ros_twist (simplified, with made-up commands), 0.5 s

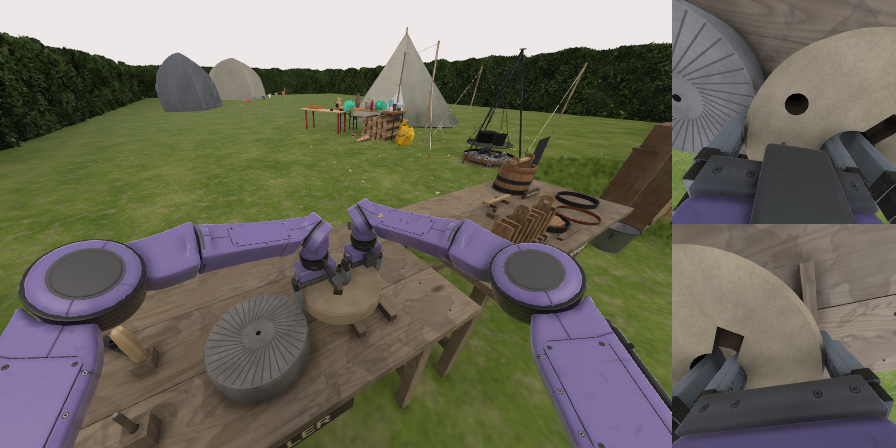R 622 -95 118, -1 -1 -100, 43 -90 0, 90. L 561 34 117, 1 -1 -100, 43 -90 1, 90. Base. Camera 146 -3 613, 84 -3 -54, -4 -100 0

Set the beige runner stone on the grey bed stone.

right_twist: {linear: {x: -0.094, y: 0.191, z: -0.002}, angular: {x: 0.00, y: 0.00, z: 0.00}}
right_gripper: {position: 0.080}
left_twist: {linear: {x: -0.094, y: 0.191, z: 0.000}, angular: {x: 0.00, y: 0.00, z: 0.00}}
left_gripper: {position: 0.080}
cmd_vel: {linear: {x: 0.000, y: 0.000}, angular: {z: 0.002}}
